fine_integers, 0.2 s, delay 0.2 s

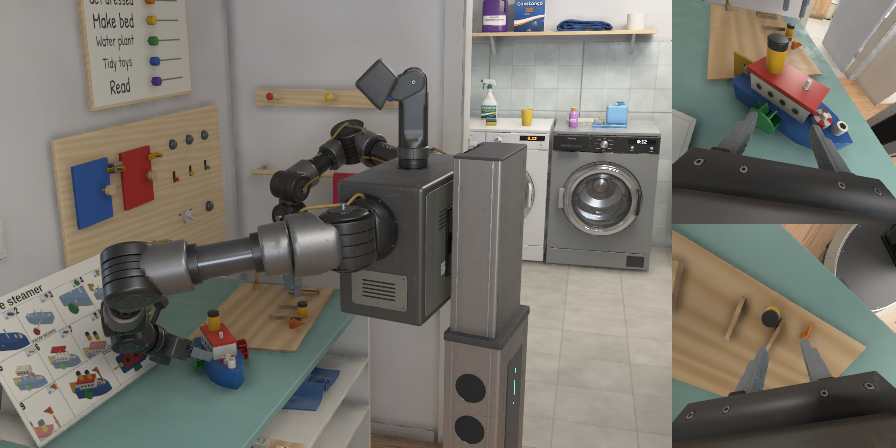R 490 -218 101, 0 1 -100, -86 51 1, 45. L 525 160 69, -13 -84 -53, -99 15 0, 72. Base. Camera -526 1385 792, 46 -85 -26, -88 -48 -2
48988,-21757,10137,-15468,27330,102,4462,52527,15959,6863,14661,-17065,8037,7233,0,0,0

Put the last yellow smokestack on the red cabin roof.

48297,-25428,9341,-15802,27155,-32,4462,52522,15963,6861,14660,-17067,8037,7233,1,0,-1
